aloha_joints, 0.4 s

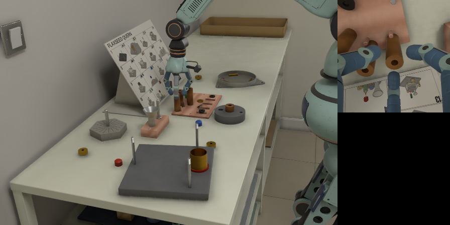R joints -1 47 88 2 38 -45, 571 18 83, 4 3 -100, 72 69 5, 38, tips 0 -27 147, 23 13 147, -23 14 147. Torso joints 318. Base. Camera 88 1356 647, 33 -85 -41, -94 -34 -5
[-0.019, 0.817, 1.544, 0.042, 0.664, -0.782, 0.27, 0.000, -0.027, 0.147, 0.023, 0.013, 0.147, -0.023, 0.014, 0.147, 0.318, 0.000, 0.000, 0.000]

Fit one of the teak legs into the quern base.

[-0.022, 0.842, 1.535, 0.043, 0.645, -0.782, 0.27, 0.000, -0.027, 0.147, 0.023, 0.014, 0.147, -0.023, 0.013, 0.147, 0.318, 0.000, 0.000, 0.000]
